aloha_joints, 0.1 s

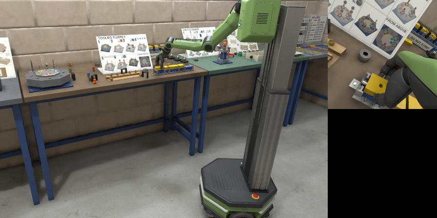R joints 30 28 60 -66 52, 592 -473 921, 4 7 -100, 50 -86 -4, 34, tips 16 22 124, 24 71 125, 6 71 125, -10 43 56. Torso joints 838. Base. Camera 512 1556 1472, 2 -91 -41, -100 -3 3
[0.517, 0.483, 1.044, -1.155, 0.914, 0.36, 0.016, 0.022, 0.124, 0.024, 0.071, 0.125, 0.006, 0.071, 0.125, -0.010, 0.043, 0.056, 0.838, 0.000, 0.000, 0.000]

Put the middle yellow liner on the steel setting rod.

[0.518, 0.483, 1.034, -1.151, 0.915, 0.20, 0.018, 0.050, 0.115, 0.023, 0.057, 0.121, 0.006, 0.058, 0.121, -0.010, 0.043, 0.056, 0.838, 0.000, 0.000, 0.000]
